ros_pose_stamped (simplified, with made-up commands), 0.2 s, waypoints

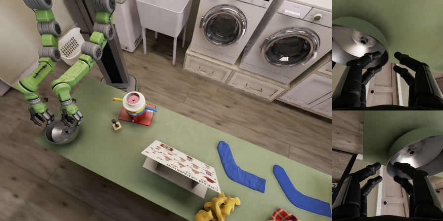R 740 -176 122, 50 -2 -86, 3 100 0, 27, tips 19 -22 146, 18 21 147, -18 22 147, -18 -22 147. L 745 5 123, 51 -1 -86, 3 100 0, 28, tips 19 22 146, 18 -22 147, -18 -22 146, -18 22 146. Base. Camera 1100 555 1080, -43 3 -90, 0 100 3
right_pose: {position: {x: 0.7401, y: -0.1764, z: 0.1224}, orientation: {x: 0.015, y: 0.965, z: -0.004, w: 0.260}}
right_gripper: {position: 0.0275}
right_thumb: {thumb_x: 0.0185, thumb_y: -0.0220, thumb_z: 0.1464}
right_index: {index_x: 0.0184, index_y: 0.0215, index_z: 0.1468}
right_middle: {middle_x: -0.0184, middle_y: 0.0221, middle_z: 0.1467}
right_ring: {ring_x: -0.0184, ring_y: -0.0219, ring_z: 0.1467}
left_pose: {position: {x: 0.7454, y: 0.0046, z: 0.1230}, orientation: {x: 0.015, y: 0.965, z: -0.003, w: 0.263}}
left_gripper: {position: 0.0280}
left_thumb: {thumb_x: 0.0186, thumb_y: 0.0218, thumb_z: 0.1464}
left_index: {index_x: 0.0184, index_y: -0.0221, index_z: 0.1466}
left_middle: {middle_x: -0.0184, middle_y: -0.0217, middle_z: 0.1463}
left_ring: {ring_x: -0.0184, ring_y: 0.0222, ring_z: 0.1463}
base: {forward: 0.0000, left: 0.0000, turn_left: 0.000}

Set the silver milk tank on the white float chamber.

right_pose: {position: {x: 0.7602, y: -0.1763, z: 0.0874}, orientation: {x: 0.015, y: 0.965, z: -0.005, w: 0.260}}
right_gripper: {position: 0.0280}
right_thumb: {thumb_x: 0.0185, thumb_y: -0.0214, thumb_z: 0.1463}
right_index: {index_x: 0.0184, index_y: 0.0209, index_z: 0.1464}
right_middle: {middle_x: -0.0184, middle_y: 0.0225, middle_z: 0.1468}
right_ring: {ring_x: -0.0184, ring_y: -0.0207, ring_z: 0.1468}
left_pose: {position: {x: 0.7656, y: 0.0046, z: 0.0881}, orientation: {x: 0.015, y: 0.965, z: -0.003, w: 0.263}}
left_gripper: {position: 0.0281}
left_thumb: {thumb_x: 0.0187, thumb_y: 0.0219, thumb_z: 0.1464}
left_index: {index_x: 0.0184, index_y: -0.0217, index_z: 0.1465}
left_middle: {middle_x: -0.0184, middle_y: -0.0218, middle_z: 0.1463}
left_ring: {ring_x: -0.0184, ring_y: 0.0224, ring_z: 0.1462}
base: {forward: -0.0001, left: -0.0004, turn_left: 0.000}
